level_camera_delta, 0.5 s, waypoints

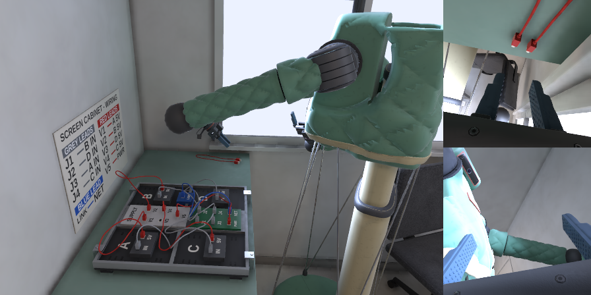R 399 486 1452, -40 -86 -31, -79 14 60, 110. L 38 691 1572, 69 72 -9, 13 1 99, 33. Base. Camera 1664, 0 41 91, 100 -1 0

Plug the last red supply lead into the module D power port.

R500500498500500500500 L499511499501500500500 B500500500
